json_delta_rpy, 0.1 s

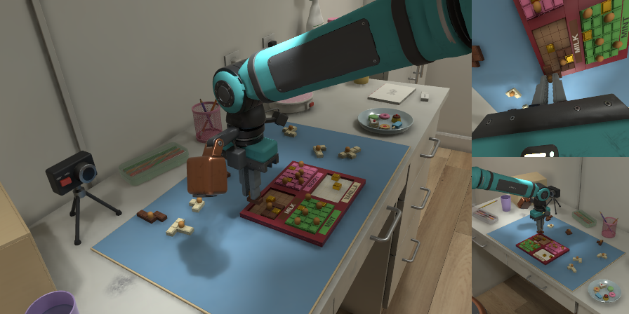R 686 -67 68, 0 0 -100, -100 0 0, 10. Camera 261 430 527, 59 -64 -50, -77 -64 -9

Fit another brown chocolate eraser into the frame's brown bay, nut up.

{"arm": {"position": {"x": -0.2, "y": 0.4, "z": -5.9}, "grip": 0.00}}
